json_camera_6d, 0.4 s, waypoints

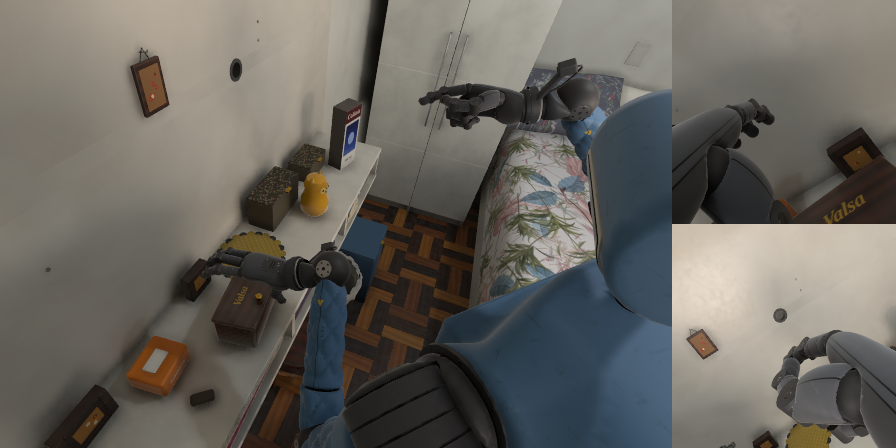R 203 -188 673, -83 55 -11, -50 -64 58, 0, tips 35 77 95, 30 110 121, 6 40 65, -13 38 59. L -194 129 793, -53 56 64, 83 52 23, 96, tips 17 36 107, 32 -130 106, 6 -131 107, -21 -131 104. Camera 823, 9 -73 -68
{"right": {"position": [0.203, -0.188, 0.673], "rotation": [-0.250, -0.533, -0.809, -0.502, -0.643, 0.579], "gripper": 0.000, "thumb": [0.035, 0.077, 0.095], "index": [0.030, 0.110, 0.121], "middle": [0.006, 0.040, 0.065], "ring": [-0.013, 0.038, 0.059]}, "left": {"position": [-0.194, 0.129, 0.793], "rotation": [0.201, -0.646, 0.736, 0.825, 0.517, 0.228], "gripper": 0.096, "thumb": [0.017, 0.036, 0.107], "index": [0.032, -0.130, 0.106], "middle": [0.006, -0.131, 0.107], "ring": [-0.021, -0.131, 0.104]}}

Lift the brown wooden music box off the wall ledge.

{"right": {"position": [0.203, -0.187, 0.673], "rotation": [-0.251, -0.532, -0.809, -0.502, -0.642, 0.579], "gripper": 0.000, "thumb": [0.036, 0.077, 0.095], "index": [0.029, 0.110, 0.121], "middle": [0.006, 0.040, 0.065], "ring": [-0.013, 0.038, 0.059]}, "left": {"position": [-0.174, 0.145, 0.807], "rotation": [0.177, -0.657, 0.733, 0.882, 0.436, 0.177], "gripper": 0.096, "thumb": [0.017, 0.037, 0.106], "index": [0.032, -0.130, 0.106], "middle": [0.006, -0.131, 0.107], "ring": [-0.021, -0.131, 0.104]}}
